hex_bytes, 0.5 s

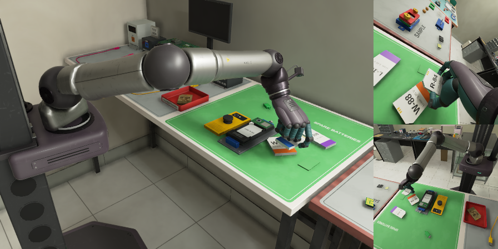R 301 516 766, 1 100 0, 51 0 -86, 31, tips 15 16 111, 15 78 112, 6 45 63, -11 43 56, -22 42 51. Camera 572, 0 51 86, 100 0 0

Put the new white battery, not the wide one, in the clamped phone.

70127882580E7EF68BD62800800800800800800800800800800800800800800800
